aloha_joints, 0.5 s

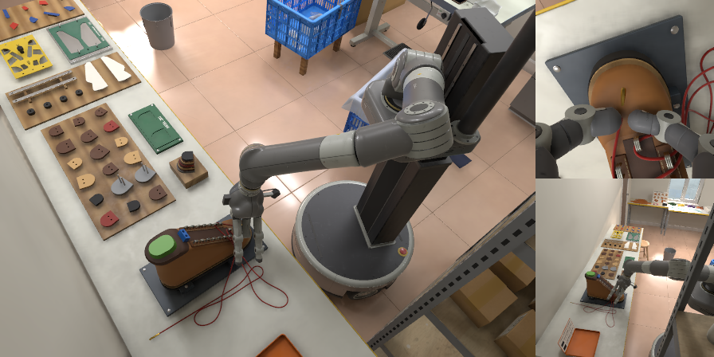R joints -65 66 -61 103 -80 -60 68, 626 227 78, 21 10 -97, -9 99 8, 5, tips 0 -15 158, 30 124 157, 0 13 160, -30 124 157. Torso joints 865. Base. Camera 701 771 1128, -16 -55 -82, -98 21 5
[-1.141, 1.160, -1.071, 1.794, -1.404, -1.046, 1.187, 0.03, 0.000, -0.015, 0.158, 0.030, 0.124, 0.157, 0.000, 0.013, 0.160, -0.030, 0.124, 0.157, 0.865, 0.000, 0.000, 0.000]

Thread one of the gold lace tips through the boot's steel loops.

[-1.130, 1.165, -1.067, 1.776, -1.408, -1.046, 1.196, 0.03, 0.000, -0.016, 0.158, 0.030, 0.123, 0.158, 0.000, 0.013, 0.160, -0.030, 0.124, 0.157, 0.865, 0.000, 0.000, 0.000]
